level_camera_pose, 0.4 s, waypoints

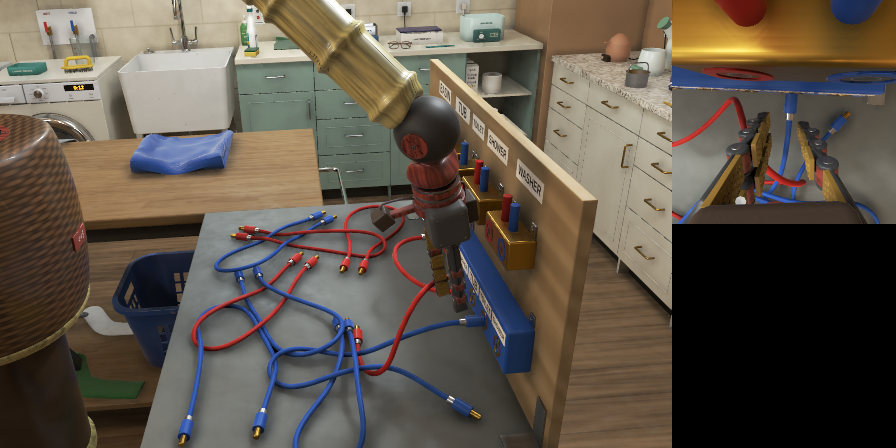R 159 501 790, 20 96 18, 17 15 -97, 31. Base. Camera 664, -2 44 90, 100 4 0
R540625448520596518517515403031 B500500500

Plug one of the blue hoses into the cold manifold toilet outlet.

R524624458511597522568508427031
